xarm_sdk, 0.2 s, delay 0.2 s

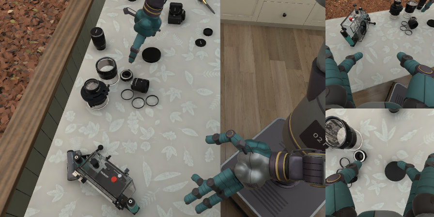R 388 -900 847, 30 -19 -94, -80 -58 -14, 130, tips 0 -81 232, 37 161 210, 0 77 235, -37 155 215. L 560 -226 944, 40 -71 -58, -87 -49 0, 125, tips 0 78 232, 37 -164 207, 0 -75 235, -37 -164 207. Camera 877 -60 1803, -32 -42 -85, -79 62 -1
right.set_servo_cartesian([387.8, -899.6, 846.6, -171.5, -18.8, -56.9])
right.set_gripper_position(548)
right.move_thumb(0.0, -80.9, 231.8)
right.move_index(36.8, 161.1, 209.5)
right.move_middle(0.0, 77.4, 234.8)
right.move_ring(-36.8, 154.7, 215.0)
left.set_servo_cartesian([560.0, -225.7, 943.5, -179.7, -54.2, -61.2])
left.set_gripper_position(526)
left.move_thumb(0.0, 78.1, 231.7)
left.move_index(36.8, -163.5, 207.3)
left.move_middle(0.0, -75.1, 234.7)
left.move_ring(-36.8, -163.6, 207.3)

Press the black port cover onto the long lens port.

right.set_servo_cartesian([338.3, -897.0, 835.6, -177.2, -9.4, -69.3])
right.set_gripper_position(550)
right.move_thumb(0.0, -80.8, 231.8)
right.move_index(36.9, 164.3, 206.5)
right.move_middle(0.0, 77.3, 234.6)
right.move_ring(-36.9, 162.5, 207.5)
left.set_servo_cartesian([560.0, -225.5, 943.6, -179.8, -54.2, -61.2])
left.set_gripper_position(528)
left.move_thumb(0.0, 78.9, 231.8)
left.move_index(36.9, -163.9, 207.1)
left.move_middle(0.0, -76.0, 234.6)
left.move_ring(-36.9, -163.9, 207.1)
